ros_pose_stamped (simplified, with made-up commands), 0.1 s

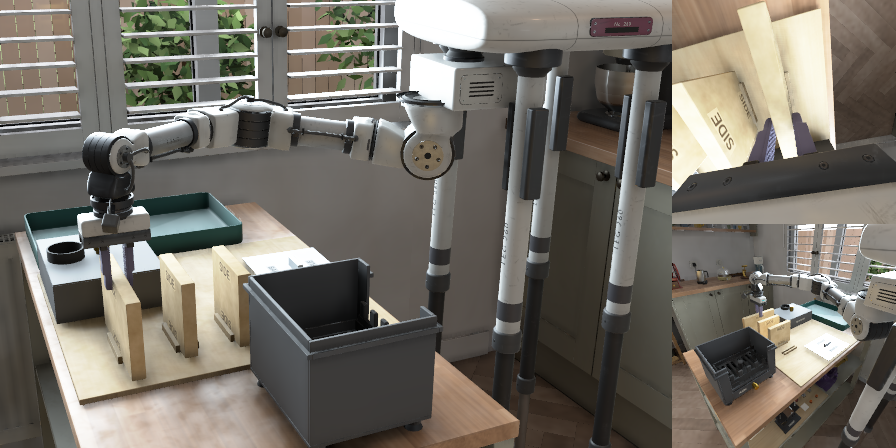R 865 106 142, 0 0 -100, 99 10 0, 24. Base. Camera 957 1464 711, -32 -89 -33, -94 33 1
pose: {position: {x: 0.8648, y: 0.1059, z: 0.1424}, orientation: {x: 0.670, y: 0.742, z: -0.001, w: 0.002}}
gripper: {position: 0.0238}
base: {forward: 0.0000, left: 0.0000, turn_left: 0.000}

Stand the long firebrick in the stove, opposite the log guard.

pose: {position: {x: 0.8648, y: 0.1059, z: 0.1459}, orientation: {x: 0.669, y: 0.743, z: -0.001, w: 0.002}}
gripper: {position: 0.0000}
